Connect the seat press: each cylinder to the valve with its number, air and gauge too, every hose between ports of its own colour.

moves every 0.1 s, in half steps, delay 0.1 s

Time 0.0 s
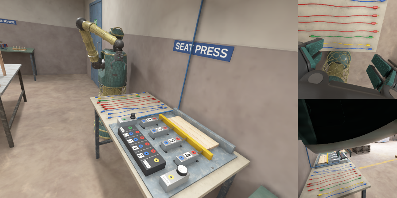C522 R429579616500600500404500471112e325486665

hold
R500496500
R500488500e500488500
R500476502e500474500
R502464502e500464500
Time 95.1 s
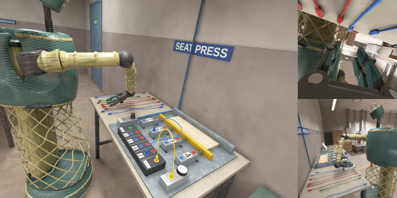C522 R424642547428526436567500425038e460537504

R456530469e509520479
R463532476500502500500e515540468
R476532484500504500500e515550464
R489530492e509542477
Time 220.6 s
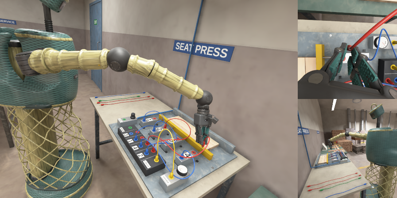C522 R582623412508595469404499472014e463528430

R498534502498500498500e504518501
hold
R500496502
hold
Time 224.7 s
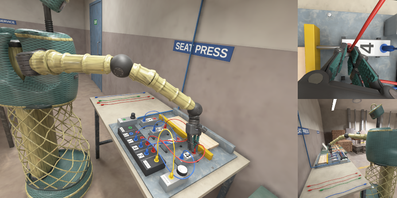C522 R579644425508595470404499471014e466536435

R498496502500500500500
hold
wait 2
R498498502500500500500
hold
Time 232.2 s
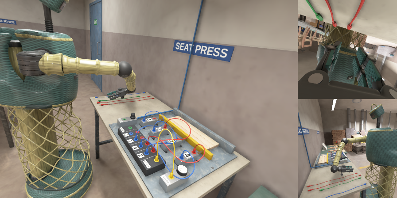C522 R418641580419525448554499416042e458556512

hold
hold
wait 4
R500500498
hold
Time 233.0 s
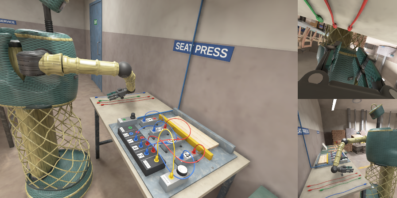C522 R418641580419525448554499416042e458557512

hold
hold
R488510496502500500486
R475524490e503520492
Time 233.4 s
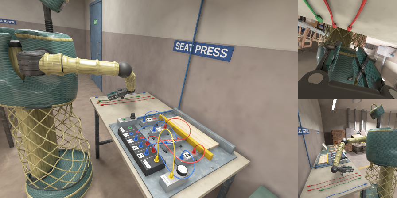C522 R418642579419525448554499416042e458557512

R466534485
R462540482500502502500
R464538485
R468534487
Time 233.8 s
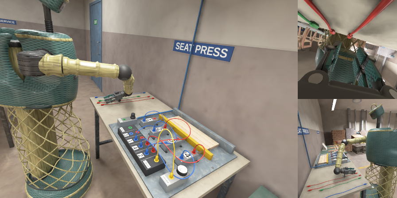C522 R410650576418524448553500415042e458561510

R475526490e502524486
R483520491e502528484
R487514494e503526482
R488510496e502524484
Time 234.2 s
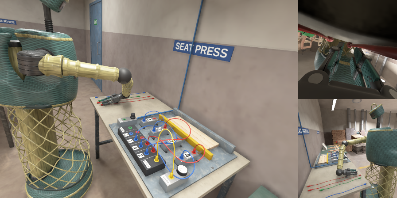C522 R405655574418525449553500415028e458567508

Re501516490
R498502498
hold
hold
R500502498500500500490
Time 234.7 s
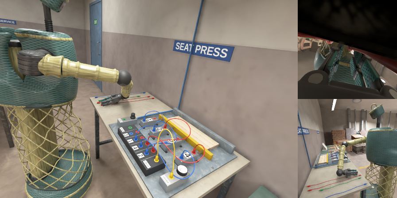C522 R404656574418525449553500415028e459570506

R500502498500500500490
R498502500500500500476
hold
hold
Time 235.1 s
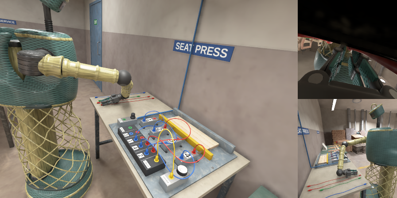C522 R404656573418524448553500415018e459570506

hold
R502490498502500498500
R505472497503500496500
R511452494503502496500
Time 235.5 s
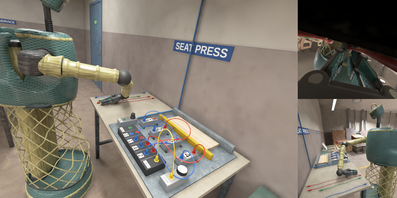C522 R404655573418525449553501415014e459569506

R520440487503504494500e517444466
R525442483503504494500e516446462
R523454483503504494500e513456470
R516472488503502496500e511470477
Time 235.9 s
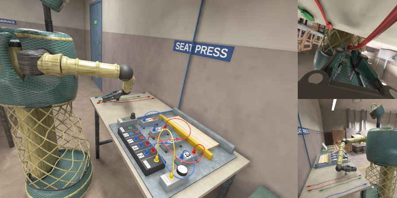C522 R408643571418530451551500414014e462558500

R507488495e504490488
Re500500498
hold
hold
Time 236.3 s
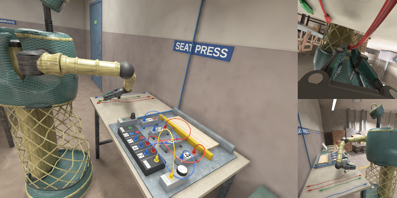C522 R410640569418532452550501414014e463554497

hold
R520482487503504494500
R541464472504510488500
R559452458506516485500
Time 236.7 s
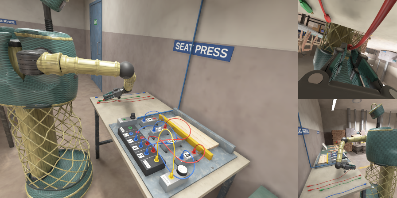C522 R412638568418533453550500413014e464552495

R568446449509518483500e514428405
R577446447509518483500e509428400
R579450445507520483500e502430403
R577452447505520481500e497436409
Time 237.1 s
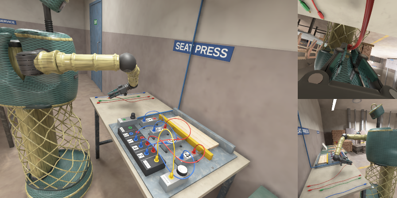C522 R426627558418546467538500407014e467536476

R577454445505518481500e491436410
R579456443505518481500e487438413
R581458443505520479500e482440416
R579458445503520478500e479446420
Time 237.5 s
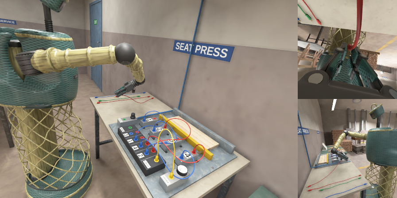C522 R444617546422560481523500403014e465522455

R577458443501520480500e477450426
R578458441501520480500e474450431
R576460438501518478500e472454431
R572464434501518478500e470458431
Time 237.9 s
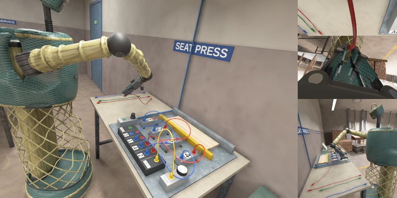C522 R462608533430572495507500400014e460510438

R571466428499520480500e466460432
R566470423497520479500e465464434
R560474420497520481500e463468434
R555480413497520481500e461472434
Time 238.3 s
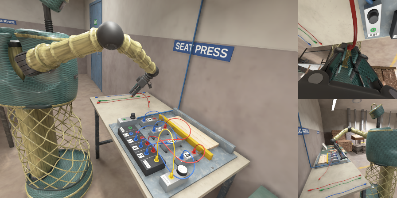C522 R478601517443582504492500400014e453502422

R550486408497520481500e460476431
R541492403496518483500e458478431
R533498400496518485500e456484431
R525506399494520485500e454488430
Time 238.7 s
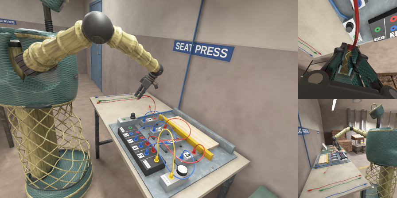C522 R489598496455589511477500403014e444496407

R519514398492520483500e451488432
R515522399492518483500e453492436
R513534401490518482500e456496443
R511548409489516478500e460494454
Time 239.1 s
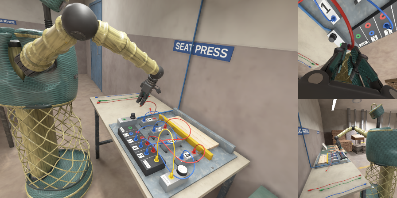C522 R494601474468594513462500407014e434495391

R508560418486512472500e467492465
R509570428483508467500e476486482
R507578440479504463500e488480502
R506580456477502462500e504476525
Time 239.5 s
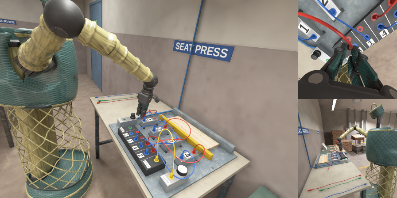C522 R496614455489599506453500412014e427493383

R503580468477502462500e520472545
R501566480482500469500e525476552
R499548490487498476500e524484546
R499526496
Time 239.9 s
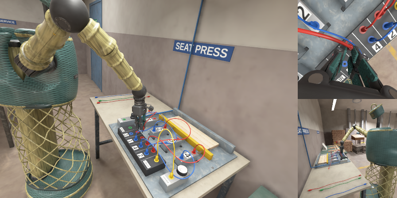C522 R497631447515598491452500412014e429489390

R498508500497500495500
R500500502
hold
hold
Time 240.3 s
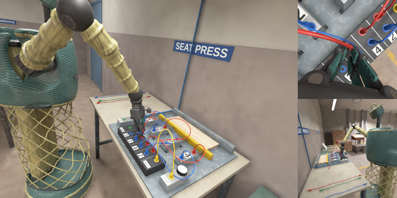C522 R497634446521597488452500412014e431488394

hold
R500500502
hold
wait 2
R498500502
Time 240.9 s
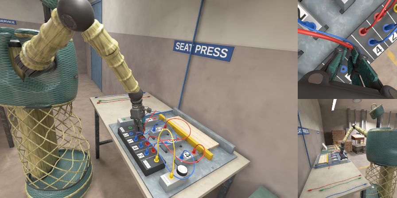C522 R497634446521597488453499412014e431488394

R498504502
R498510502502500500500
R500516502
R500520500502500500500
R498520500
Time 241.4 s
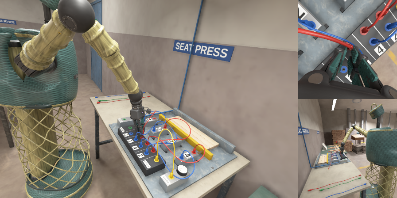C522 R497636446521597489453500412014e432489394

R498516500
R500512502
R500510502
R500510502
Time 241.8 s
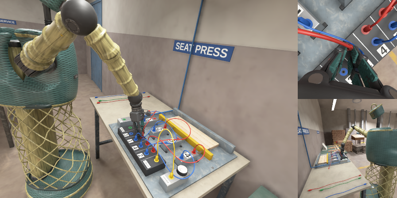C522 R497640446521597489452500412014e434491395

hold
hold
R500512500
R498522500e507520491
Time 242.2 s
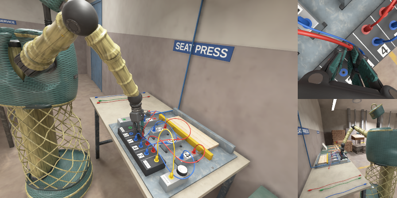C522 R497641446522597488452500412014e435491396

R498526500e509522493
R498526500
R498530500
R498532500503500505500
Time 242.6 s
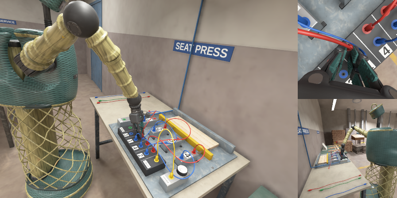C522 R497643446523597488452500412014e436493396

hold
hold
R498520500
R500510500
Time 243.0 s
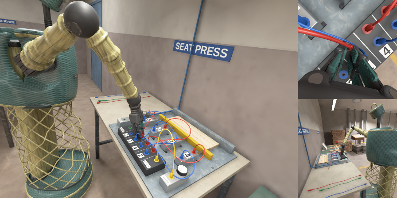C522 R497643446524596488452501412014e436493396

R500500502
R500492502
hold
hold
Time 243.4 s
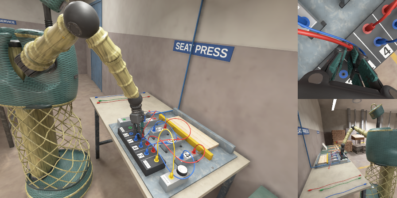C522 R497643446520597489452500412014e435493395

R498498502500500500500
hold
hold
hold
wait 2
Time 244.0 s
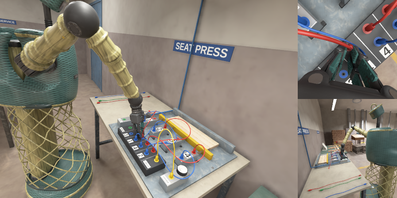C522 R497643446520597489452500412014e435493395

hold
hold
R500498500500500500510
hold
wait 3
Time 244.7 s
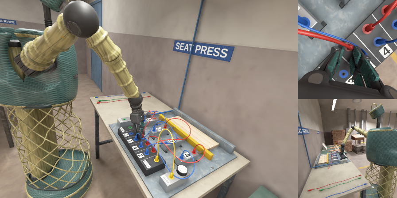C522 R497642446521597489452500412024e435492395

R498480502
R498446502500500500518
R498416502e460454486
R498398502e448450480
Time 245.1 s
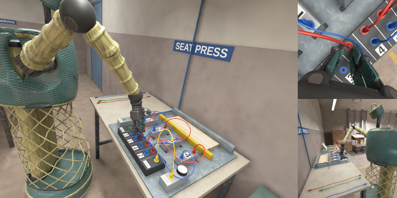C522 R497635446521597489452500412027e433489395

R500394502e444450480
R500392502e444456480
R500392502501504504500e447462478
R499392504504508511500e451472477
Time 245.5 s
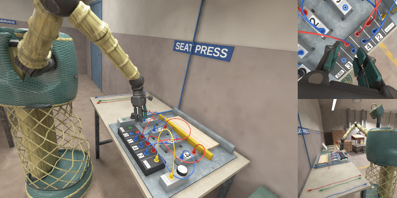C522 R497611446520597489452500412042e420478390

R502392510508510515500e461484478
R503394521511512520500e472490484
R507404535513514522500e492494499
R512410554517516523500e510496514
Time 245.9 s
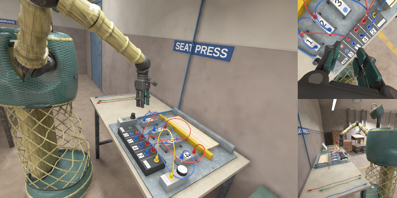C522 R497587449508600495445500417042e411473385

R515432573519518525500e530500529
R519456590519518525500e549510540
R524482601521518525500e560522543
R525502605523520524500e566534544
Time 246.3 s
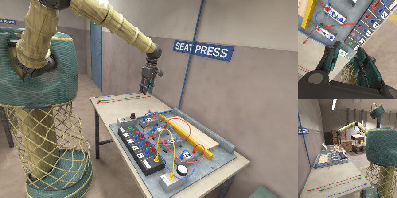C522 R500574466490599509434500425042e416473390

R525520607523520524500e569544540
R525530607525520522500e569552537
R525536607527520522500e566560532
R523540604529520522500e563566527
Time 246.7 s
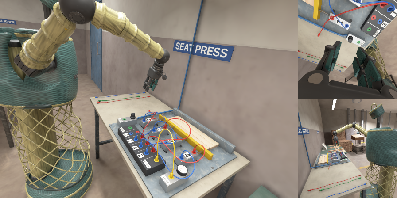C522 R506578489476593528424499435042e431481400

R523542603529520521500e557570525
R523544603530522519500e553574522
R523548603530522517500e552580520
R524552601530520515500e550586517
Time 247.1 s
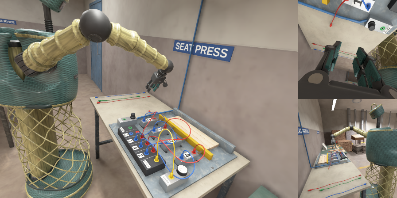C522 R510586512468580551415499447042e444496407

R522560594530520515500e546590517
R519566590529520512500e542594516
R518572584527520510500e537602511
R515582577527518510500
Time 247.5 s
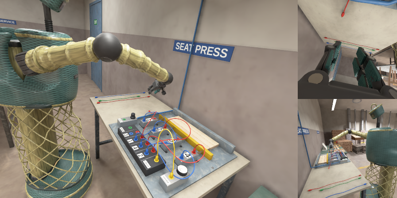C522 R515599532469564570409500459042e454514412

R515590565525516510500
R512598556523514507500
R508602544518512505500
R501608533510508501500
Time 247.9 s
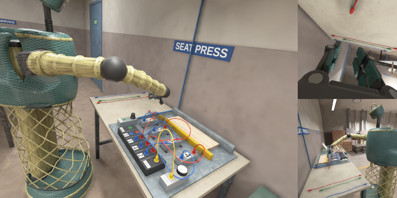C522 R518618546473549583405499469042e460537415

R501596522504504501500
R500580514e506564517
R501552506e499544504
R498522502
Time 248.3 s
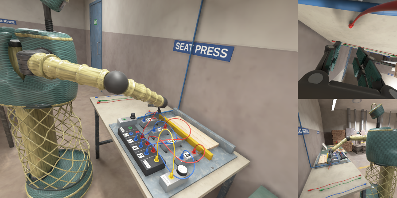C522 R518637550474546585404499471042e463554420

hold
hold
R499504504500500500486
R499516510498504500500
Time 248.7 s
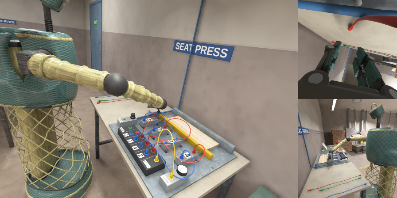C522 R518638550474546585404500471041e463556420

R497530520496506499500
R494540529494508499500
R493548533492510499500
R496548530494508499500
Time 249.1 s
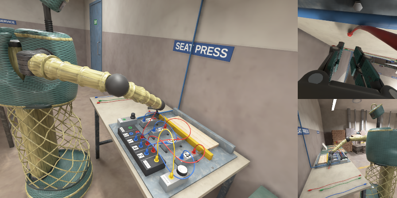C522 R517645555479549584403499476028e463558423

R496542526496506499500
R499534518
R498526516
R498518512
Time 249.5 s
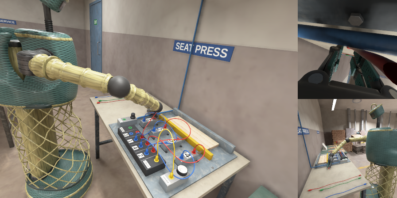C522 R517654560482551584402499480028e465562429

R501514508
hold
R498504502
hold
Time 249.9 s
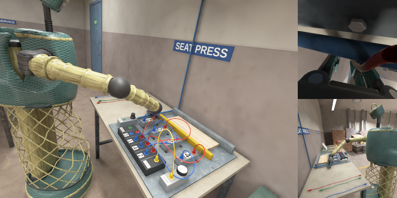C522 R517656561482552584402499480028e465564431

R498504502500500500500
hold
hold
R500500502
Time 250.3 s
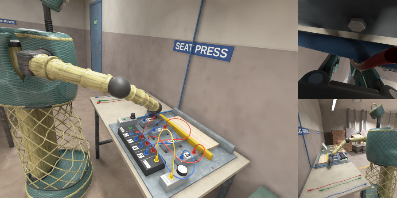C522 R516656561482552584402499480028e465563431

R499498504500498500500
R497498508498494500500
R492498511496490499500
R492498513496488499500e506496525
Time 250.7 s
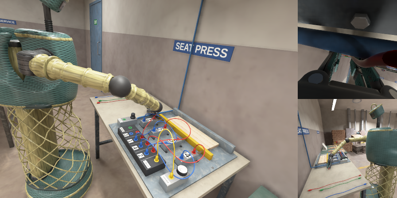C522 R516656562480553582403499477028e465562432

R494500513496488499500e503500521
R497504508
R497506504
R500504502500498500500
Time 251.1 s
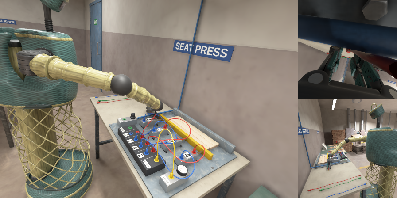C522 R515656564475555579404499471028e466562437

hold
hold
R500502502
R499498504
R497498508
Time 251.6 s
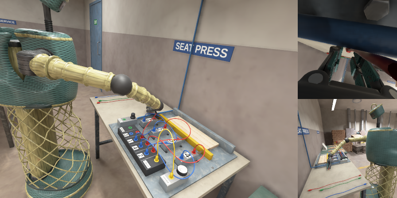C522 R515656564475556579405499470028e466561437

R496496512502498500500
R496498512
R496502512502498500500
R497504508
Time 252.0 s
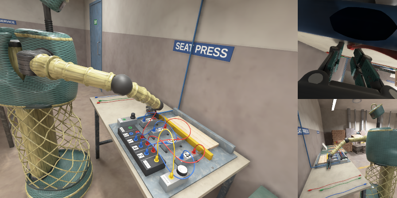C522 R514656566474555579405499469028e467562438

R499506504
hold
hold
R500502500
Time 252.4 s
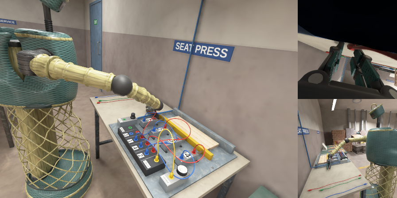C522 R514656567473554580405500468028e467563439

R500498500500502500500
R501496494498506500500
R504496488498508500500
R504498486498510500500
